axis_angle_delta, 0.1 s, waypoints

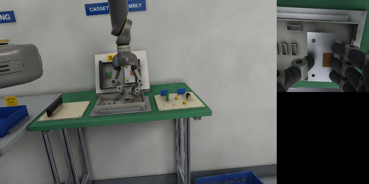R 556 155 74, 0 -1 -100, 78 -62 0, 29, tips 0 -28 176, 30 24 178, 0 24 178, -30 25 178. Base. Camera 48 -560 338, 59 75 -31, 76 -64 -8

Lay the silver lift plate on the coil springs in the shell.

position: 0.7 -0.4 -0.8; rotation: -0.15 -0.56 0.82 0.9; gripper: 1.4; thumb: 0.0 0.7 -0.2; index: 0.0 -0.4 -0.1; middle: 0.0 -0.4 -0.1; ring: 0.0 -0.4 -0.1
base: 0.0 0.0 0.0
